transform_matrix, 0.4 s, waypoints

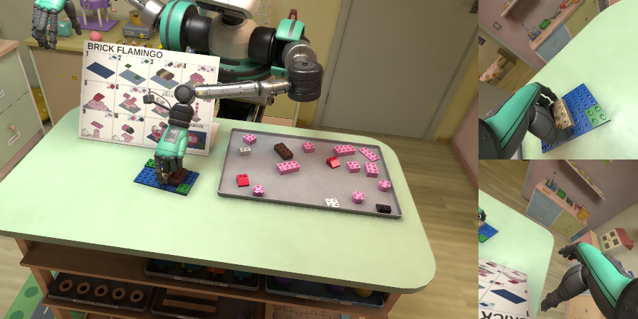R 493 -359 1106, 0 0 -100, 100 0 0, 96, tips 15 -12 123, 21 106 124, 4 106 125, -13 107 122, -28 104 102. L 614 -12 826, 1 -1 -100, -100 -3 -1, 39, tips 16 -9 124, 15 -81 125, 6 -45 62, -10 -43 56, -22 -42 51. Base. Camera 1287 357 1499, -75 -18 -63, -29 95 7
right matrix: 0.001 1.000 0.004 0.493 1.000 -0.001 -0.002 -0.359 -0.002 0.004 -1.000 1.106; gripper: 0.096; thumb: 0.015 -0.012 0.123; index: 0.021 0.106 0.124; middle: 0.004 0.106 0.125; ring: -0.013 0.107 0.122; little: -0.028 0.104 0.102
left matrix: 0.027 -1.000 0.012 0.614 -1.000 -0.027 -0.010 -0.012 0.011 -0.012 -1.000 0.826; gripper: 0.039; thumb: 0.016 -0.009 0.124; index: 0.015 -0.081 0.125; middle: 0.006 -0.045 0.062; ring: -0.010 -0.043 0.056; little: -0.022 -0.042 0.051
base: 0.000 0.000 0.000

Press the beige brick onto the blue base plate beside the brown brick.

right matrix: 0.001 1.000 0.000 0.497 1.000 -0.001 -0.002 -0.360 -0.002 0.000 -1.000 1.106
left matrix: 0.026 -1.000 -0.003 0.613 -1.000 -0.026 0.000 -0.011 0.000 0.003 -1.000 0.815; gripper: 0.024; thumb: 0.018 -0.044 0.118; index: 0.019 -0.048 0.118; middle: 0.006 -0.044 0.063
